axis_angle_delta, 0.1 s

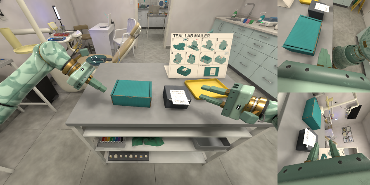R 477 -256 1021, 72 65 -23, 17 16 97, 33. L 520 156 1001, -6 -71 -71, -100 8 0, 0. Base. Head 0 43. Camera 183 0 1294, 73 0 -68, 0 -100 0

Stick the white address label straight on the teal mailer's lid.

right position: 0.1 0.0 0.0; rotation: -0.09 0.96 0.25 0.1
left position: 0.1 0.0 -0.1; rotation: 0.01 1.00 0.02 0.1; gripper: 0.0
base: -1.9 0.1 0.0
